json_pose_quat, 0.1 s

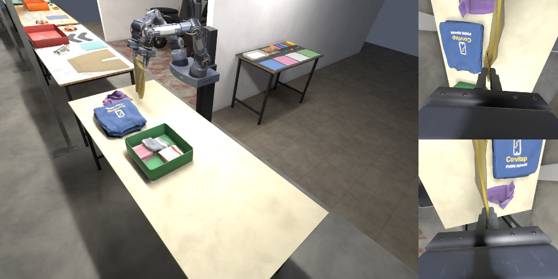R 580 24 360, 24 0 -97, 97 0 24, 4. L 581 199 361, 24 0 -97, -97 0 -24, 8. Base. Camera 1264 1683 1045, -52 -56 -64, -77 63 8
{"right": {"position": [0.580, 0.024, 0.360], "rotation": [0.086, 0.700, 0.703, 0.085], "gripper": 0.004}, "left": {"position": [0.581, 0.199, 0.361], "rotation": [0.084, -0.703, 0.701, -0.087], "gripper": 0.008}, "base": [0.000, 0.000, 0.000]}

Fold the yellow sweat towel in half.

{"right": {"rotation": [0.087, 0.701, 0.703, 0.085], "gripper": 0.000}, "left": {"rotation": [0.084, -0.703, 0.701, -0.086], "gripper": 0.006}}
